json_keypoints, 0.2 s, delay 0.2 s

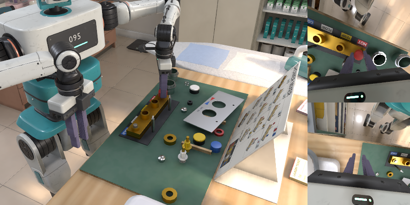R 374 -204 172, 0 0 -100, -20 98 0, 26. L 314 277 62, 0 0 -100, -68 74 0, 37. Base. Camera 944 -595 762, -50 65 -57, 79 62 0
{"right": {"points": [373.3, -204.0, 292.0, 378.3, -226.9, 172.1, 368.9, -181.5, 172.0]}, "left": {"points": [313.8, 276.9, 182.1, 294.2, 297.6, 62.1, 332.9, 255.4, 62.1]}, "base": [0.0, 0.0, 0.000]}

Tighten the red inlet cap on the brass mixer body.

{"right": {"points": [373.5, -204.0, 291.8, 378.4, -226.9, 171.8, 369.1, -181.5, 171.7]}, "left": {"points": [314.1, 276.7, 182.1, 302.9, 297.7, 62.1, 324.3, 255.4, 62.1]}}
